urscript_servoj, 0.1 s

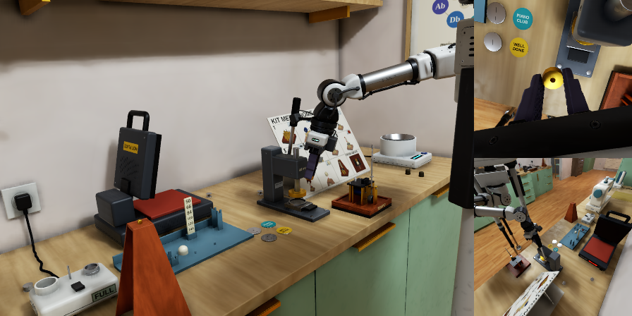R joints 48 109 -93 124 -80 63 24, 655 151 145, 14 22 -96, 79 -61 -3, 25. Torso joints 634. Camera -248 562 446, 95 -22 -24, -24 -97 -7
servoj([0.8387, 1.9053, -1.6152, 2.1675, -1.3993, 1.0926, 0.4166])
rq_move(198)
set_torso([0.634])

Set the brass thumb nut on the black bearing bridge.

servoj([0.9165, 1.8964, -1.6137, 2.1061, -1.3663, 1.1771, 0.0414])
rq_move(254)
